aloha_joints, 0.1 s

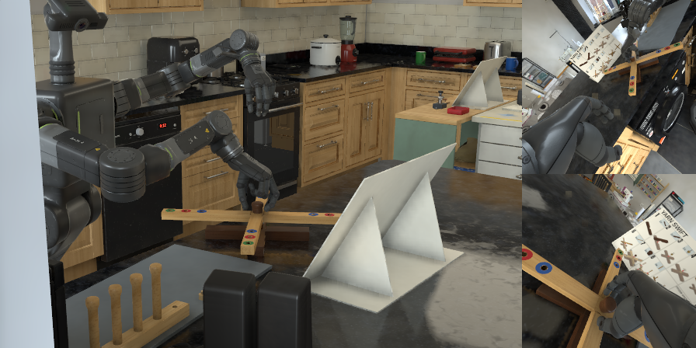R joints 78 21 -75 96 46 -84 61, 531 -16 85, 1 -2 -100, 99 17 1, 38, tips 15 20 125, 24 73 125, 7 73 126, -10 41 65, -22 39 60. L joints 109 82 -81 96 113 -83 -25, 407 404 250, 0 -1 -100, -71 71 -1, 49, tips 15 -15 124, 24 -79 125, 7 -79 126, -10 -40 66, -21 -39 59. Torso joints 340. Camera 1015 -1696 625, -26 93 -25, 96 27 1
[1.902, 1.425, -1.418, 1.683, 1.975, -1.445, -0.445, 0.52, 0.015, -0.015, 0.124, 0.024, -0.079, 0.125, 0.007, -0.079, 0.126, -0.010, -0.040, 0.066, -0.021, -0.039, 0.059, 1.369, 0.371, -1.311, 1.683, 0.805, -1.471, 1.057, 0.40, 0.015, 0.020, 0.125, 0.024, 0.073, 0.125, 0.007, 0.073, 0.126, -0.010, 0.041, 0.065, -0.022, 0.039, 0.060, 0.340]

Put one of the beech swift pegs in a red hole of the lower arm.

[1.902, 1.425, -1.418, 1.683, 1.975, -1.445, -0.445, 0.52, 0.015, -0.014, 0.124, 0.024, -0.079, 0.125, 0.007, -0.079, 0.125, -0.010, -0.040, 0.066, -0.021, -0.039, 0.059, 1.405, 0.384, -1.278, 1.696, 0.847, -1.507, 1.036, 0.40, 0.014, 0.020, 0.124, 0.024, 0.074, 0.125, 0.007, 0.073, 0.126, -0.010, 0.040, 0.066, -0.021, 0.039, 0.060, 0.340]
